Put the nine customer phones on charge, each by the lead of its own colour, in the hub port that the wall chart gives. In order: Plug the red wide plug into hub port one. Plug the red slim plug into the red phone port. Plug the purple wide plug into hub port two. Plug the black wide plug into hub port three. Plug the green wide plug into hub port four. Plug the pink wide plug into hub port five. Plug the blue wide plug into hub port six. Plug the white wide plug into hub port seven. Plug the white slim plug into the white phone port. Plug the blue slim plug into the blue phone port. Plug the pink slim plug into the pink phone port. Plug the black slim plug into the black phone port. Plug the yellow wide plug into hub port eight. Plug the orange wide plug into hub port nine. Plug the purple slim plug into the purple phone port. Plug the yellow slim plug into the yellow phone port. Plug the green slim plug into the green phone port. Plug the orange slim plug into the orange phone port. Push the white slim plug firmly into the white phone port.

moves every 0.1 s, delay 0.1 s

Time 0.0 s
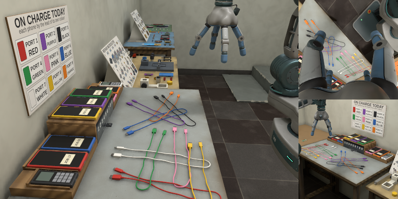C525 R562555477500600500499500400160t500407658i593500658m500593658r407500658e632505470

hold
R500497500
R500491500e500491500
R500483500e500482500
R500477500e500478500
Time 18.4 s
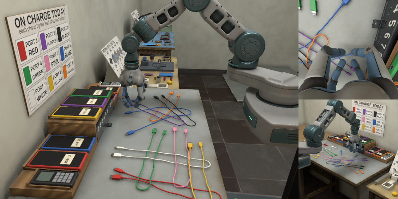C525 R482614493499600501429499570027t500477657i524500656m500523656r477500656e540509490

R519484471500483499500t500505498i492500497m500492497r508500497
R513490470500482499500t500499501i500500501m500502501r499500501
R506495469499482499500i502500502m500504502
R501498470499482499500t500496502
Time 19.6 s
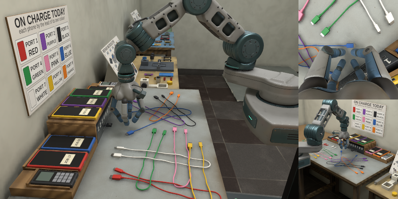C525 R477617460501600500400501508029t500476658i524500658m500524658r476500657e535510472

R500499500500500501500
hold
hold
R504508495
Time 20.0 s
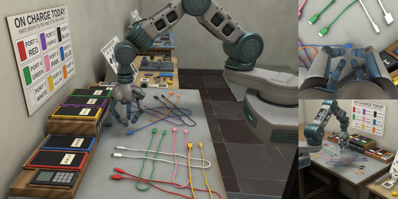C525 R477618460500600500400500508029t500476658i524500658m500524658r476500657e535510472

R508514489e500506495
R508514488
R505511493
R503509497
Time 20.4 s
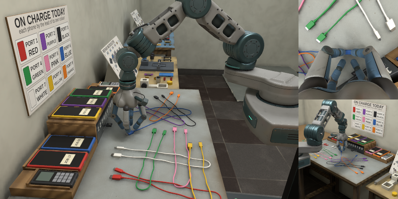C525 R480622456500600500400500508029t500476658i524500658m500524658r476500657e534512470

R501508498
R501507499
R500505500
R500503500
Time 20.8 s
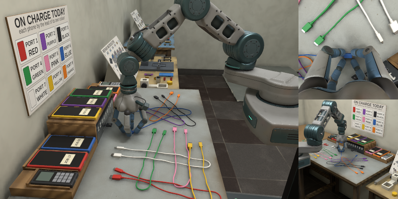C525 R480626455500600500400500508029t500476658i524500658m500524658r476500657e533514469

hold
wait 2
Rt500506500i495500500m500495500r505500500
hold
Ri495500500m500495500
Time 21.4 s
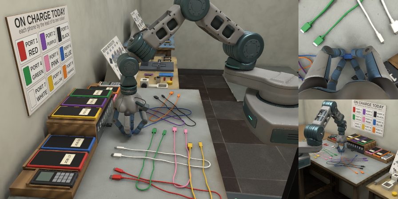C525 R480626455500600500400500508028t500477658i523500658m500523658r477500657e533514469

Rt500505498i493500497m500493497r506500497
R500501500t500514492i479500488m500479488r521500488
Rt500523486i467500478m500467478r533500478
Rt500517490i475500484m500474484r525500485
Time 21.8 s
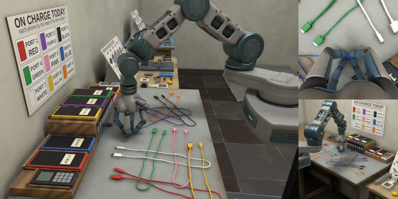C525 R480626455500600500400500508012t500484655i515500655m500515655r484500655e533514469

Rt500513493i479500488m500479488r521500488
Rt500514492i478500487m500478487r522500487
Rt500515492i477500486m500477486r523500486
Rt500515491i476500485m500476485r524500485
Rt500516491i475500484m500475484r525500484
Rt500517490i474500483m500474483r526500483
R500500500i473500482m500473482r527500482
R500499500t500518489i472500481m500472481r528500481
R500495500
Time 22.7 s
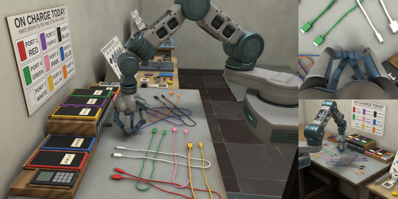C525 R480626455500600500400500508011t500485655i514500655m500515655r485500655e533514469

R500489500t500519488i470500479m500470479r530500479
R500484500
R500480500
R500480504500502500500
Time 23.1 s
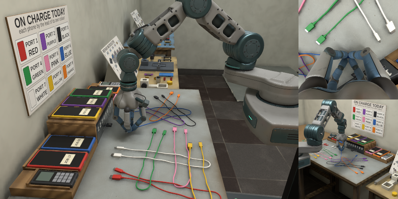C525 R480622455500600500400500508011t500485655i514500655m500515655r485500655e535512470

R499485510500506500500
R498489516500510500500
R497492520500513500500
R497495523500515500500
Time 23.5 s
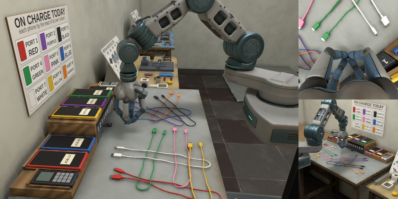C525 R480615459499600500401500516011t500485655i514500655m500515655r485500655e538508472

R496499525500516499500
R496504525500516499500
R497507524500516500500
R497511524501516501500
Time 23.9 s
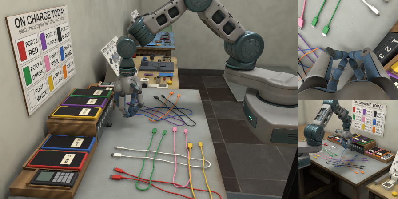C525 R478614469500600500408501538011t500485655i515500655m500515655r485500655e537508477

R497515524501516500500
R496517521500514500500
R497516516500511500500
R499511510500507500500
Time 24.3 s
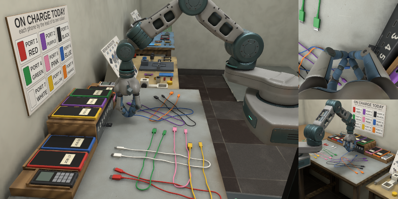C525 R477620479500600500419500559011t500485655i515500655m500515655r485500655e534511482

R500505504
R500501501
hold
hold
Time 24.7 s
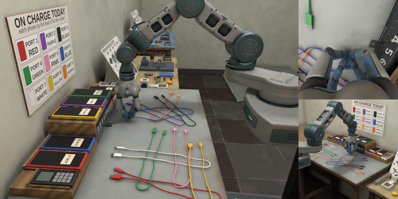C525 R477623482500600500423500564011t500485655i515500655m500515655r485500655e533513483

R500504499500500501500
R500508499t500520488
R500506500500500501500t500512492i479500486m500479486r521500486
Rt500498499i498500497m500498497r502500497
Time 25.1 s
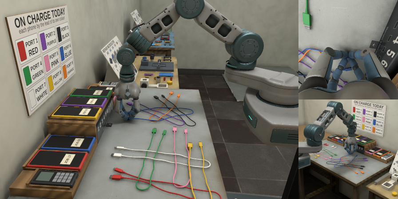C525 R476625482499600500423500564011t500485655i515500655m500515655r485500655e533514483

Rt500488502i512500502m500512502r488500502
Rt500485503i515500503m500515503r486500503
Ri516500503m500515503r485500504
Rt500495501i508500502m500508502r493500502
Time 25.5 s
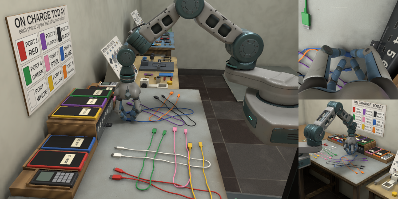C525 R476625482499600500423499564032t500473657i524500657m500525657r475500656e533514483

Ri502500500m500502500
hold
R500496500
R500492500
R500486500
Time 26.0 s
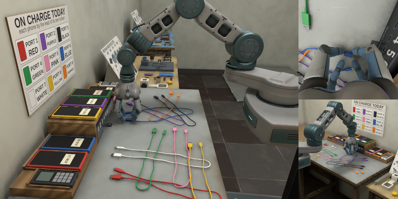C525 R476625482499600500423499564039t500471657i529500657m500529657r471500658e533514483

R501483500
R500488500
hold
hold
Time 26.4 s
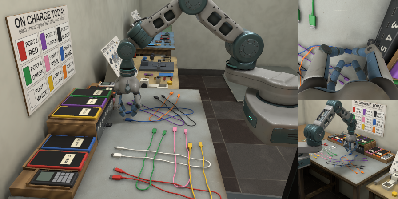C525 R477619482499600500423499564039t500471657i529500657m500529657r471500658e535510483

hold
R502493489499502503500t500505500i495500500m500496500r505500500e509494498
R504485476498503507500e517486494
R506479466498504510500t500505500m500496500r505500500e524481490
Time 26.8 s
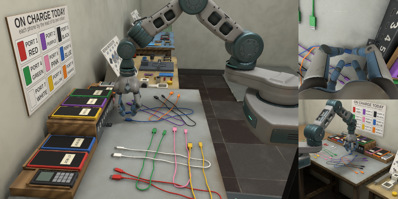C525 R476618480497600499424498564038t500472657i528500657m500528657r471500658e536510483

R506478460498505512500t500505500i495500500m500496500r505500500e527478486
R507481455498506513500i496500500m500496500r504500500
R507485451498507514500t500503499i496500499m500496499r505500498
R508489449498507515500t500509496i486500494m500486494r515500494
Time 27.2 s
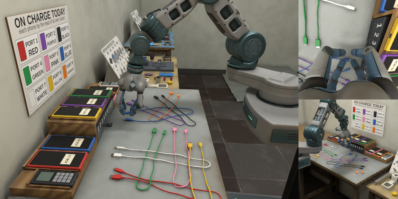C525 R479609463480598498430487570026t500478657i522500657m500523657r477500658e547501477

R508493449498507515500t500503499i496500498m500496498r504500498
R508497449498507515500t500506498i490500496m500491496r510500496
R507500449499507516500t500495502i506500503m500505503r493500503
R507502449500508516500t500496502
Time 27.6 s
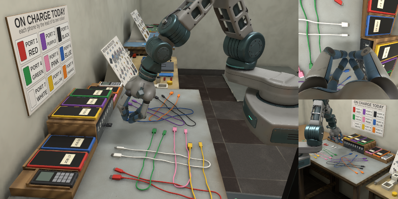C525 R481606441458591498442475578013t500484655i514500654m500515654r486500654e555496465

R507505448500508516500
R507509449501508515500i504500502
R507513450501508515500
R507518453502507515500
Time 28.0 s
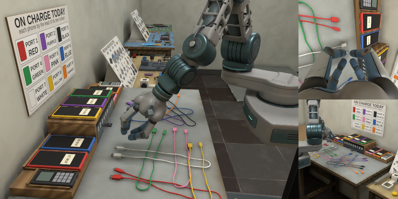C525 R483607420439579504459464584021t500480657i520500657m500520657r480500657e556500444

R507522457502507514500
R505520465501506511500
R504516475501504508500
R502510488e506522484
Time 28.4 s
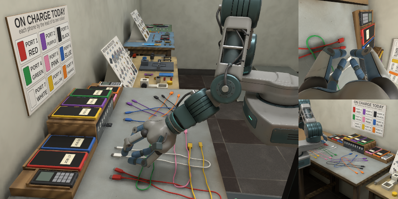C525 R486615401426566512475456586021t500480657i521500658m500520657r480500657e558514419

R501504496501501502500
hold
hold
hold
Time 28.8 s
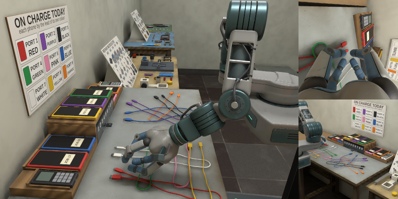C525 R486617398423563514479454586021t500480657i521500658m500520657r480500657e560520415

hold
R490503496500501499500
R481505492500503499500
R480506492500504500500
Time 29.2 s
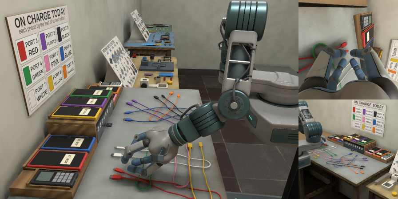C525 R485618397424563515479454586021t500480657i521500658m500520657r480500657e559520414

R486505494500503500500
R491505496
R495506497
R497506499
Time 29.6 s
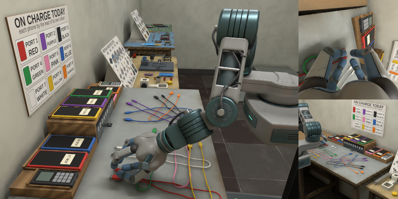C525 R478620395425563518482454587021t500480657i521500658m500520657r480500657e554524411

R499506499
R500507500
R500506500t500505500i495500500m500496500r504500500
R500504500
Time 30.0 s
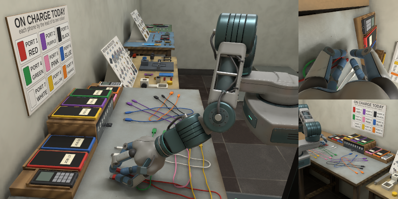C525 R477623394425563518482454587021t500480657i521500658m500520657r480500657e553527410

R500503501500501500500t500505500i495500500
Rt500500499i495500500m500496501r505500500
R500503501500500500500i495500500m500496501r505500500
Ri495500500m500496501r506500500
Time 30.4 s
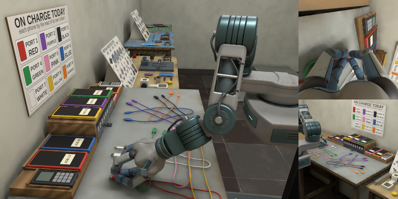C525 R478624394425563518483455587014t500483658i515500658m500516657r481500658e553528409

Ri494500500m500494500r507500499
Rt500500501i494500500m500494500r507500499
R499502501i494500499m500493499r508500498
R499500501i495500499r509500498
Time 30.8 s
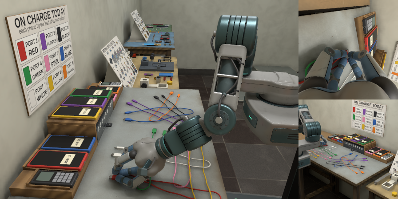C525 R478624394424563518483455588011t500481657i511500659m500512659r484500659e553528409

R499498501t500501500i496500498m500495498r503500499
R499493500t500511494i482500489m500482489r517500490
R500487500t500520488i469500478m500468478r529500480
R500482500t500521488i468500478m500468477r530500479
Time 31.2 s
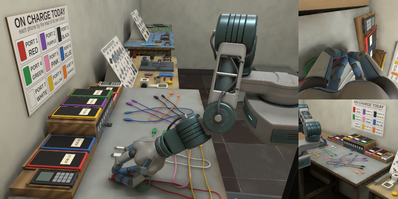C525 R477623394425563518483455587011t500481658i509500659m500511659r488500658e553526410

R500482500t500516492i478500486m500477485r520500487
R500488500t500514493i481500488m500479487r516500490
hold
hold
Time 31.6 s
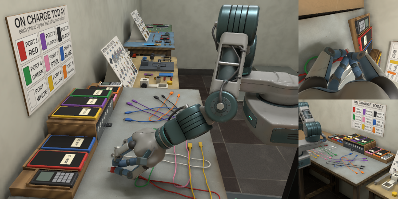C525 R477616394425563518483455587011t500480658i508500658m500510659r491500656e554522412

hold
R498500512497501499500
R495501525494502498500
R492501537492503497500t500516492i479500487m500477486r517500489
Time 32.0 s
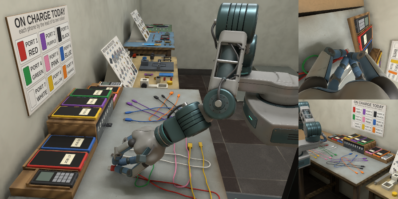C525 R477616397425564517483457589012t500480658i508500658m500510659r491500656e554521414

R491501542491503496500t500514493i481500488m500479487r515500490
R491501545490503496500
R491501548489503497500r515500491
R491501548489503497500t500516492i479500487m500477486r517500490
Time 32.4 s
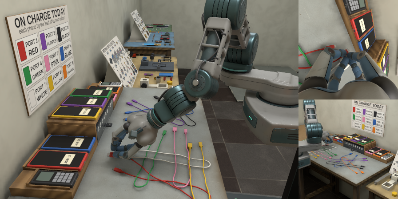C525 R473617415429570511486471594012t500480658i508500658m500511659r491500656e550515429

R491501548489502497500t500518491i476500484m500473483r520500487
R491502546489502497500t500521489i472500481m500470480r524500484
R492502543490502497500t500523487i469500477m500467476r527500481
R493501535492501498500t500525485i466500474m500464472r530500478
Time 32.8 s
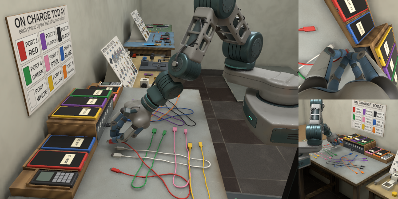C525 R470618435432574502489487598011t500480658i507500658m500510659r492500656e547510448

R495500526494501499500t500528483i464500470m500461469r532500475
R497500515t500523487i470500478m500467476r525500482
R499500505499500500500t500517491i478500485m500475484r517500489
Rt500514493i482500489m500479487r513500492
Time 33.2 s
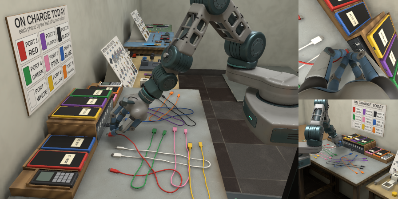C525 R468618445433574498490494599012t500480658i507500658m500510659r493500655e546508459

hold
hold
hold
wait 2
R495502502495499503500
